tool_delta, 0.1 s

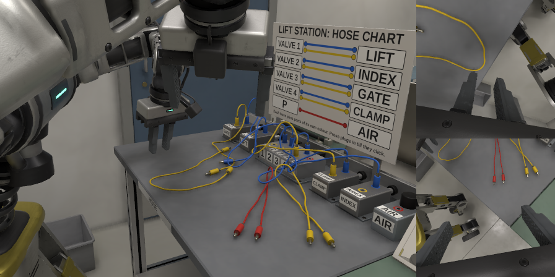R 12 114 471, 4 85 52, 99 5 -16, 100. L -115 310 829, -16 97 20, -77 0 -64, 26. Base. Camera 431, 0 33 94, 100 0 0

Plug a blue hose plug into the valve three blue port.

R501500500 L494469485495499489500 B500500500
